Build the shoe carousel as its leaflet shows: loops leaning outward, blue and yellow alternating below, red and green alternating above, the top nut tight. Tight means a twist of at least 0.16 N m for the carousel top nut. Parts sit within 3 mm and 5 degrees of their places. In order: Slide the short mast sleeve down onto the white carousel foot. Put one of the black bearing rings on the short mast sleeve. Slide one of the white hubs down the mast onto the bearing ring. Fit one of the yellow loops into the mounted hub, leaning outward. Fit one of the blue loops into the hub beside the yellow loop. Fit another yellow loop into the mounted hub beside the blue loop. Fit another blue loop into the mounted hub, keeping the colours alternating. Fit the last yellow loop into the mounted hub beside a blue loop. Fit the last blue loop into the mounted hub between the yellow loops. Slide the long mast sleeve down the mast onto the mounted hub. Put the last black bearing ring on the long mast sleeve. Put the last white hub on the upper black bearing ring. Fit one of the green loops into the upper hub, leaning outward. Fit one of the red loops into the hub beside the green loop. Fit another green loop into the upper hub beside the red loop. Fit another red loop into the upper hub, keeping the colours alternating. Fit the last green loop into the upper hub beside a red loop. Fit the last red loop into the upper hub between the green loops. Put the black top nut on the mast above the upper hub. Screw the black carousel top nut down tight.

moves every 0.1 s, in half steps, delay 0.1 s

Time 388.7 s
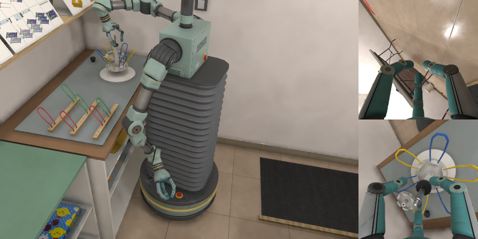C537 R409696706532594509411534468055t500465647i531518647m469517646e459640717 L503831511536557426481582554024t500520647i517490647m483490647e456734541

R448456533502494511500
R446476560505492518500
R455498590506492523500
R477522619509490527500
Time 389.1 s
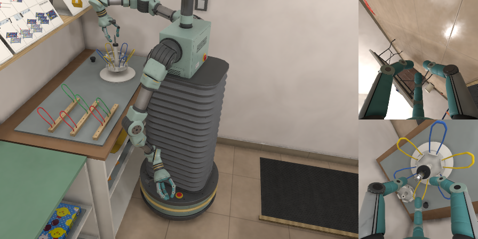C537 R401691713526596512410528466055t500465647i531518647m469518646e457636712 L503831511536557427481582554024t500520647i517490647m483490647e456734541

R493542642509488530500
R504558651511488531500
R506570652512486532500
R502584647512486532500
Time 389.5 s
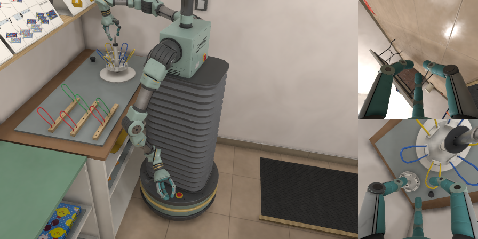C537 R399698735510598517409516461055t500465647i531518647m469518646e464642724 L503831511536557426481582554024t500520647i517490647m483490647e456734541

R497594639512486532500
R494610625512488532500
R493620610512488532500
R493622591513490528500
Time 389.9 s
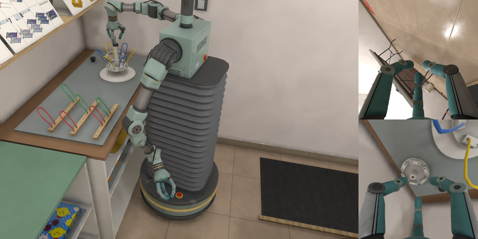C537 R398712753494597523410505456055t500465647i531518647m469518646e471651732 L503831511536557426481582554024t500520647i517490647m483490647e456734541

R491614573511492524500
R490596551
R491576532
R495548516502498504500
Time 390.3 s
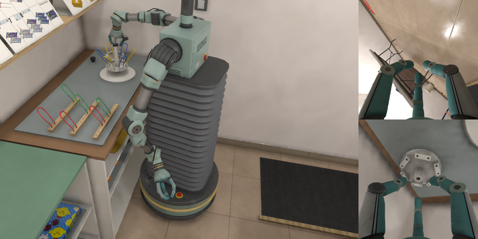C537 R396731765482595527412497452055t500465647i531518647m469518646e475666734 L503831511536557426481582554024t500520647i517490647m483490647e456734541

hold
hold
hold
hold
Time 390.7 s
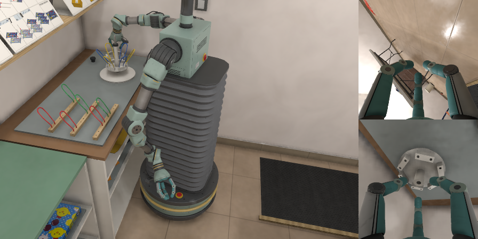C537 R395734766481594528412497452055t500465647i531518647m469518646e474668733 L503831511536557426481582554024t500520647i517490647m483490647e456734541

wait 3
R501496498
R499494497
R499494494
hold
hold
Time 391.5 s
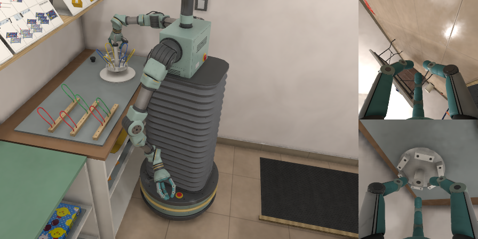C537 R395734766481594528412497452055t500465647i531518647m469518646e474668733 L503831511536557426481582554024t500520647i517490647m483490647e456734541

hold
hold
R497516505t500501500i499499500m501500500
R492534509t500505499i493496499m506497499
R490548512t500503500i497498500m502499500
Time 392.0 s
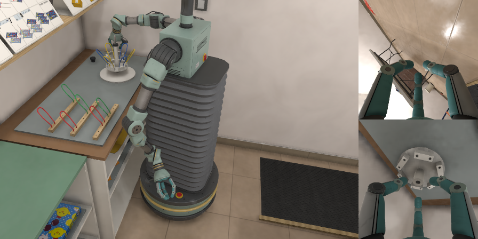C537 R394735766481594528412497452054t500466647i530517647m470518646e474668732 L503831511536557426481582554024t500520647i517490647m483490647e456734541

R491548511t500504499i495497499m504497499
R496534507t500509497i489494496m511493496
Rt500502500i497498500m502499500
Rt500497501i504502501m498502501
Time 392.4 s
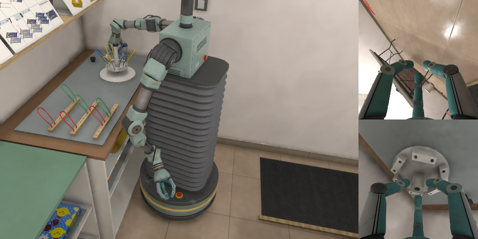C537 R392742768482594528412497452034t500474645i520512644m479512644e468672725 L503831511536557426481582554024t500520647i517490647m483490647e456734541

Rt500495502
Rm497502501
hold
hold
hold
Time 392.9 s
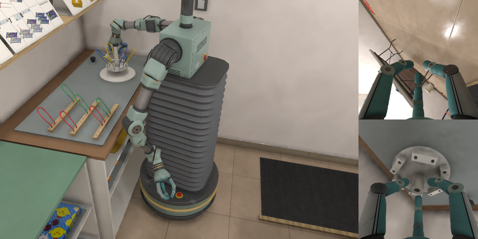C537 R393743768481594528412497452046t500469646i527515646m474516646e468673725 L503831511536557426481582554024t500520647i517490647m483490647e456734541

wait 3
R506498499t500505500i496498500m503498500
hold
Rt500505500m503498500
R504500498t500505500i497498500m503498500
Rt500505500i497498500m503498500
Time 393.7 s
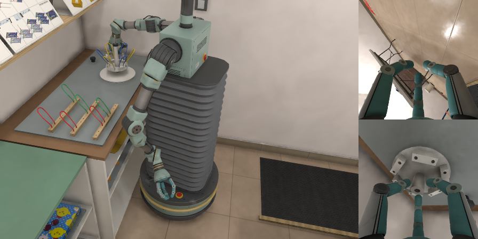C537 R393743769481594528412497452038t500474646i524514646m476514646e468673725 L503831511536557426481582554024t500520647i517490647m483490647e456734541

R504500498t500505500i497498500m503498500
R503500499t500505500i497498500m503498500
Rt500499500i497498500m503498500
R501500498i497498500m504498500
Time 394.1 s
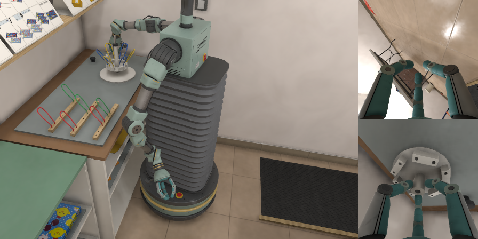C537 R393743769481594528412497452029t500480647i520511646m480512646e467673724 L503831511536557426481582554024t500520647i517490647m483490647e456734541

R502496497i499500500m499500500
R503480495t500508497i494497497m506497497
R504456491t500514495i487493494m513493493
R503420481497504501500t500517493i482490490m519489490
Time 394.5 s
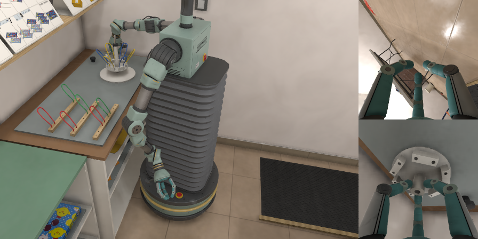C537 R392744769482594528412497452028t500479646i519510646m480511646e467673724 L503831511536557426481582554024t500520647i517490647m483490647e456734541

R502388468497506501500
R501360458496510499500
R502346449497510498500m516489491
R500338445497512498500
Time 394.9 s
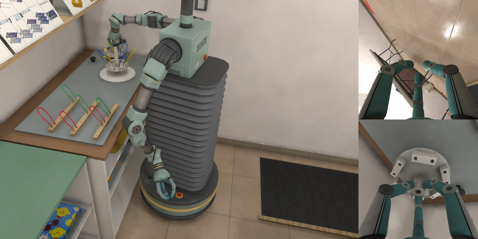C537 R392730765482595527411496454024t500482646i518509645m483511645e471665730 L503831511536557426481582554024t500520647i517490647m483490647e456734541

R500336438497512498500
R504340428497512498500
R507346416495512497500
R511358400495512497500i482492491
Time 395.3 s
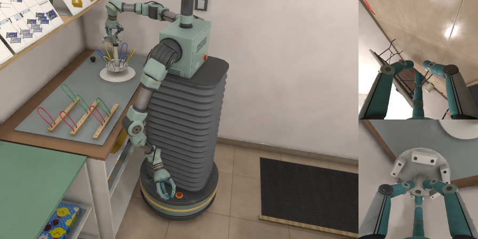C537 R392703755485595527408496460024t500482646i518509645m483511645e471647732 L503831511536557426481582554024t500520647i517490647m483490647e456734541

R511370385495512497500
R509380372497512498500
R506388367497510498500
R504398373497510498500
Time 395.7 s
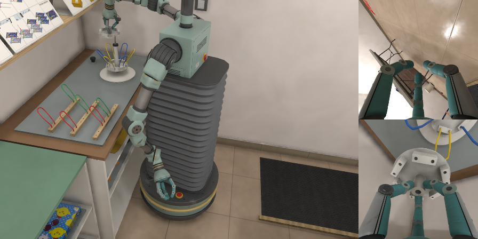C537 R393683738487596525406497466024t500482646i517510645m482511645e470635728 L503831511536557426481582554024t500520647i517490647m483490647e456734541

R504410388497510498500
R504436414
R504460443
R504482469
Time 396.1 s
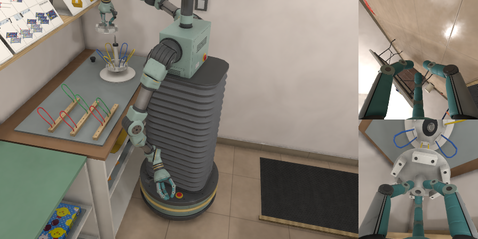C537 R393671723489596525404497471024t500482646i517510645m482511645e467628723 L503831511536557427481582554024t500520647i517490647m483490647e456734541

hold
R503494495
hold
hold
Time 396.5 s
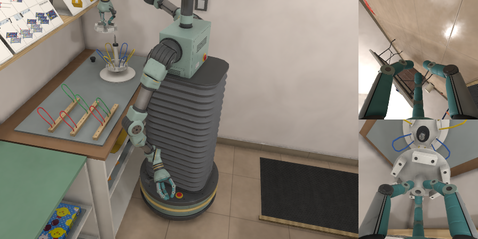C537 R393670719490596524404497471023t500482646i517510645m482511645e466626722 L503831511536557426481582554024t500520647i517490647m483490647e456734541

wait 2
R503498499
hold
Ri482493491
R510498492
R527498477499500497500
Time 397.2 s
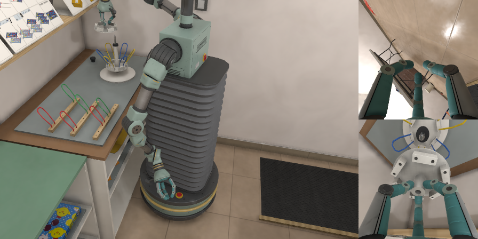C537 R393670719490596524404497471024t500482646i517510645m482511645e466626721 L503831511536557427481582554024t500520647i517490647m483490647e456734541

R547500457
R567500438498502496500
R577504431498502496500
R574504434
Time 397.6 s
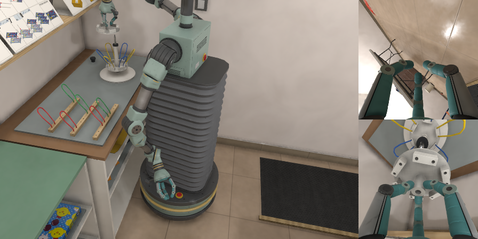C537 R399670712491597524404498471024t500482646i517510645m482511645e470626725 L503831511536557427481582554024t500520647i517490647m483490647e456734541

R561508447498500496500
R540516464
R522524481e496526507
R510526492
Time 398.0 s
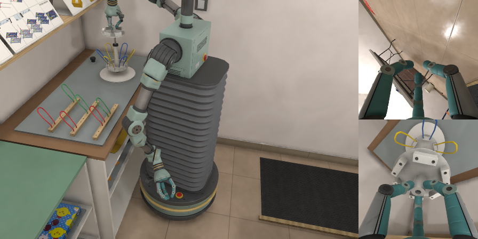C537 R408672704493597523404499472024t500482646i517510645m482511645e471627727 L503831511536557427481582554024t500520647i517490647m483490647e456734541

R504526498
R503524499
R503520499
R503512499
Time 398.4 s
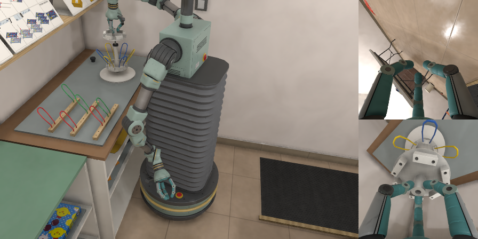C537 R409676704493597523404500472024t500482646i517510645m482511645e471630728 L503831511536557426481582554024t500520647i517490647m483490647e456734541

R503506499
hold
hold
hold
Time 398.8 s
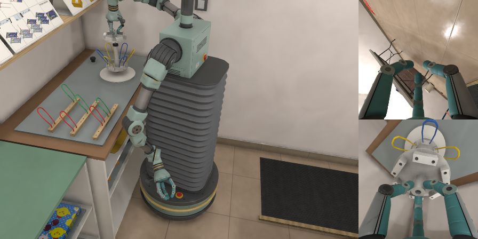C537 R409678704493597523404500472024t500482646i517510645m482511645e471632728 L503831511536557427481582554024t500520647i517490647m483490647e456734541

Ri482492490m517490492
hold
hold
R502496501
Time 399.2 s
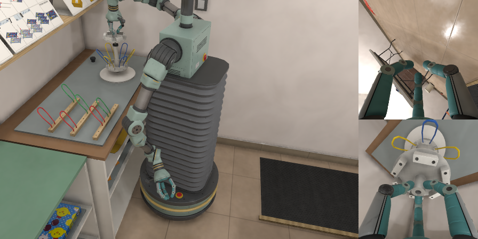C537 R409678704493597523404500472024t500482646i517511645m482511646e471632728 L503831511536557427481582554024t500520647i517490647m483490647e456734541

hold
hold
hold
R503518499
R503538499
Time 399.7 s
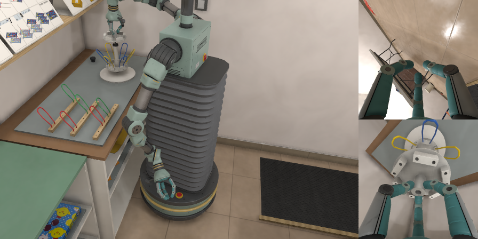C537 R409678704493597523404500472024t500482646i516511645m482511646e471632728 L503831511536557427481582554024t500520647i517490647m483490647e456734541

R503554499
R503554499
R503544499
R502532501
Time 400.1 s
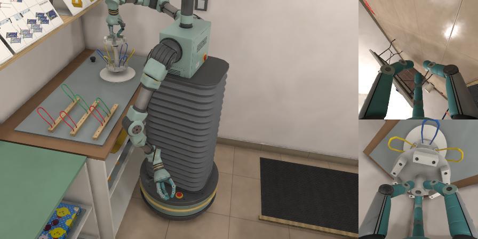C537 R409685704493597523404500472024t500482646i517511645m482511646e470636729 L503831511536557427481582554024t500520647i517490647m483490647e456734541

R502518501
hold
hold
R502504501
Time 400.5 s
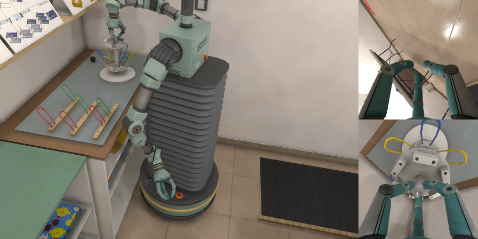C537 R409689704493597523404500472023t500482646i516511645m482511646e470639730 L503831511536557427481582554024t500520647i517490647m483490647e456734541

Rt500513494m518491491
hold
Rt500510495i487494493m514493493 L499494502501500498500
Rt500503499i495498498m505497498 L494476506503504495500
R503500499t500499500i501500500m499500500 L482450512508508488500e453470477
R505480496t500498500i501501500m498501500 L469414522513514480500e421448467
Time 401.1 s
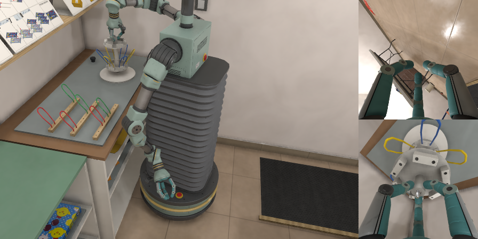C537 R409689704493597523404500472024t500482646i517511645m482511646e470639730 L503830511537557427482582555024t500520647i517490647m483490647e455733540

R512456493499498497500t500497500i502502500m497501500 L456384531518520473500
R536430492501490496500t500496500i503502500m497502500 L447362537522524469500
R565418495501480491500t500491500i508504500m493504500 L444348538525526466500e393402459
R593430496501472484500i507503501m495503501 L442340541526528464500e399396460
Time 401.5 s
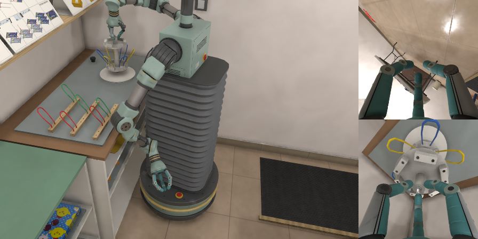C537 R411683703494597523405501469033t500477646i520513646m478513646e472633730 L495813516537560429499577564024t500520647i517490647m483490647e437720534

R611458498503466478500t500494501 L440338544524530463500e408392466
R618510498500462471500 L434340550527532463500e418392468
R621556498499460466500 L429344554528534461500e425390472
R624592497498460463500i501500500 L423350559531536460500e437390473
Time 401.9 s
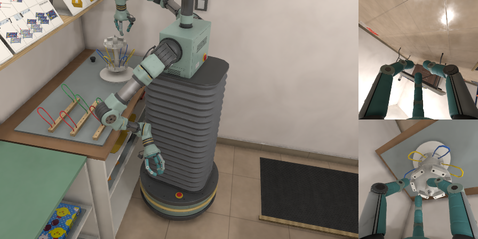C537 R425677702499597523411509455045t500470647i526515646m474516647e478629734 L487792522537562431520567572024t500520647i517490647m483490647e427708529

R626610494497460460500 L420356564533538460500e439388484
R629616493496460459500 L415362571536540459500e448390485
R629620493493460460500 L412368576538544460500e449390493
R629620493491460458500 L407372580541546460500
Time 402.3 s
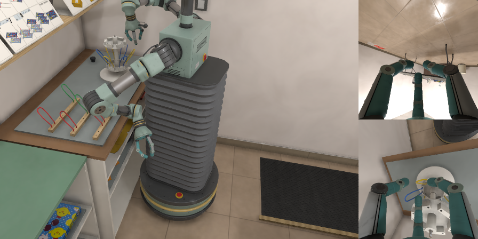C537 R444692702513596523426525438046t500469647i527515646m474516647e483636740 L475770532538566436547547575024t500520647i517490647m483490647e417691526

R629620493489460459500 L402378584542548461500
R627620492487460458500 L398384586543548464500
R627620492486462460500 L394388589542548468500
R627620492485462461500 L391392586541548474500
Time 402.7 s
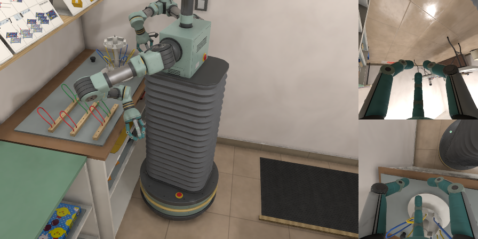C537 R463711701529593523448535422046t500469647i527515646m474516647e487648744 L460752545537573442571518568024t500520647i517490647m483490647e410673526

R628620495482464462500 L386396586540548479500
R629620496481464464500 L383400584540548486500
R629620496479464462500 L379404583540546490500
R629622496478464464500 L375410581538544496500
